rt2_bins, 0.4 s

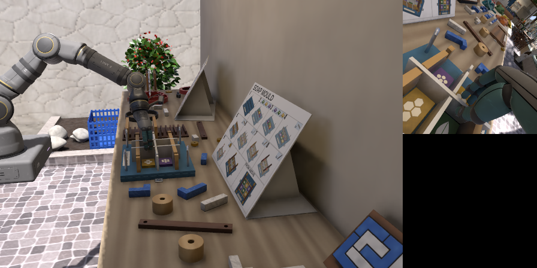R 553 -135 76, 8 0 -100, 1 -100 0, 14, tips 13 25 105, 18 52 106, 4 52 105. Base. Camera 531 -1267 490, 16 93 -32, 98 -17 0

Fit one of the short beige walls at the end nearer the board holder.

0 132 160 147 125 131 170 210 128 128 128 128 128 128 128 129 129 128 128 128
